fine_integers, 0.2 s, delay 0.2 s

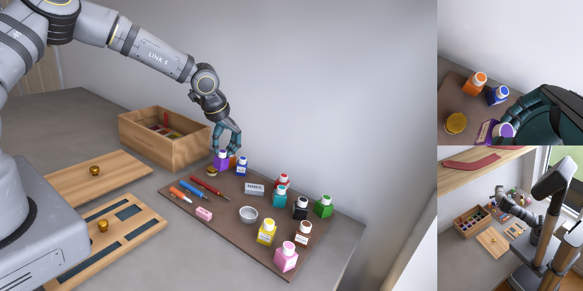R 578 -42 112, -15 8 -99, 87 -46 -17, 18, tips 13 23 104, 18 53 105, 3 54 105. Base. Camera 47 -443 472, 70 55 -46, 65 -75 9
57784,-4158,11163,-25604,-15448,1332,1766,1298,2349,10409,1756,5306,10497,323,5443,10491,0,0,0

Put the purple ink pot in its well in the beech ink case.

57713,4213,17577,-25271,-15893,1398,201,1386,3644,10115,1756,4506,10297,323,4942,10390,13,-2,-1
